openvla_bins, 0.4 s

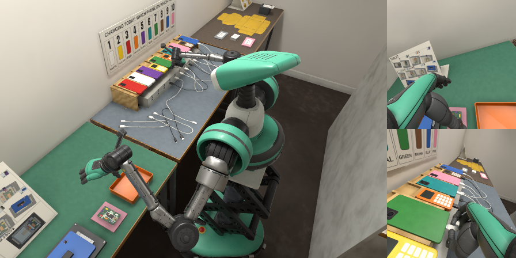R -133 -417 1650, -36 48 80, 50 -62 60, 2, tips 15 34 106, 18 58 107, 6 45 63, -10 43 56, -22 42 51. L -346 174 932, -6 56 83, 100 7 2, 96, tips 15 12 123, 21 -106 124, 4 -106 125, -13 -107 122, -28 -104 102. Base. Camera 1014, 6 -70 -72

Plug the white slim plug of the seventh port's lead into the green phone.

126 127 129 128 128 128 0 128 128 128 128 128 128 128 128 128 128 128 128 128 128 128 128 128 128 128 128 128 255 128 128 128 128 128 128 128 128 128 128 128 128 128 128 128 128 128 128
